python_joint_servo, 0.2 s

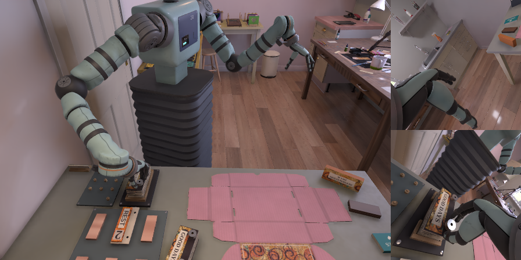R joints -38 58 15 88 132 -101 -90, 101 -516 904, -1 0 -100, -1 100 0, 31, tips 13 17 104, 20 61 105, 5 61 105. L joints 37 -1 6 104 41 -128 49, 525 183 1116, 0 0 -100, -100 0 0, 81, tips 13 10 103, 18 -89 104, 3 -90 105. Torso joints 403. Base. Camera 527 -976 1519, -34 75 -57, 92 40 -3
right.servo_j([-0.660, 1.016, 0.263, 1.544, 2.306, -1.768, -1.568])
right.gripper.move(0.031)
right.move_thumb(0.013, 0.017, 0.104)
right.move_index(0.020, 0.061, 0.105)
right.move_middle(0.005, 0.061, 0.105)
left.servo_j([0.644, -0.011, 0.103, 1.820, 0.721, -2.227, 0.852])
left.gripper.move(0.081)
left.move_thumb(0.013, 0.010, 0.103)
left.move_index(0.018, -0.089, 0.104)
left.move_middle(0.003, -0.090, 0.105)
torso.move(0.403)
base.move(0.000, 0.000, 0.000)

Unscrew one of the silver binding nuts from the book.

right.servo_j([-0.771, 0.904, 0.385, 1.607, 2.239, -1.532, -1.384])
right.gripper.move(0.032)
right.move_thumb(0.012, 0.017, 0.104)
left.servo_j([0.647, -0.013, 0.105, 1.821, 0.723, -2.233, 0.854])
torso.move(0.402)
